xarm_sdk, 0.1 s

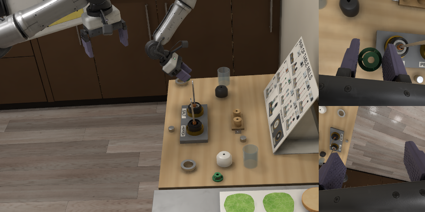R 524 34 1463, 0 0 -100, 0 -100 0, 94. L 111 475 995, 40 58 -71, 82 -57 -1, 38. Base. Camera 1762 -337 2127, -76 31 -57, 44 89 -11
right.set_servo_cartesian([524.5, 33.8, 1462.8, 180.0, 0.0, 0.0])
right.set_gripper_position(850)
left.set_servo_cartesian([110.8, 474.9, 994.6, -179.6, -44.7, 55.2])
left.set_gripper_position(344)
base.move(0.0, 0.0, 0.0)

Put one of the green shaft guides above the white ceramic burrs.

left.set_servo_cartesian([146.0, 450.1, 1026.5, -180.2, -45.0, 52.6])
left.set_gripper_position(250)
